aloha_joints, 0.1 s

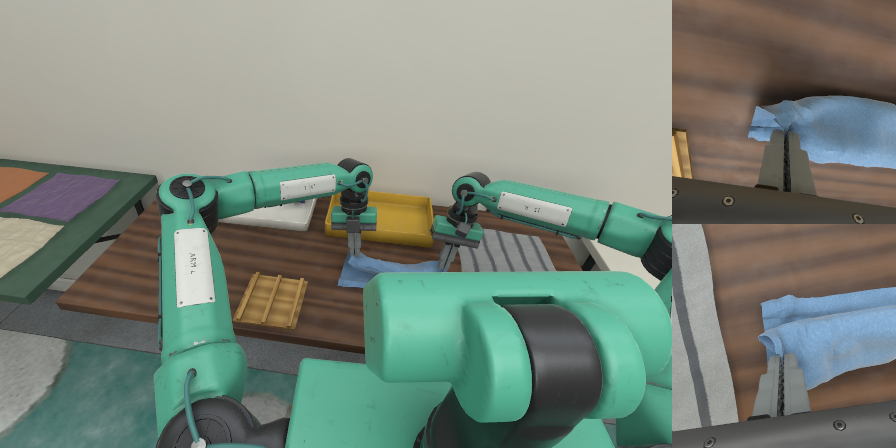R joints 107 32 -107 91 -63 83 -122, 590 -129 76, -20 11 -97, 7 99 10, 3. L joints 104 27 -104 85 -64 86 -128, 608 100 77, -21 -9 -97, -4 -99 10, 3. Torso joints 471. Base. Camera -68 114 698, 78 5 -62, 9 -100 4
[1.823, 0.471, -1.816, 1.489, -1.111, 1.507, -2.230, 0.02, 1.862, 0.560, -1.861, 1.592, -1.094, 1.457, -2.128, 0.02, 0.471, 0.000, 0.000, 0.000]

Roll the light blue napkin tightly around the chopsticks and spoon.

[1.807, 0.456, -1.815, 1.449, -1.102, 1.521, -2.252, 0.00, 1.846, 0.545, -1.861, 1.551, -1.085, 1.472, -2.151, 0.03, 0.471, 0.000, 0.000, 0.000]
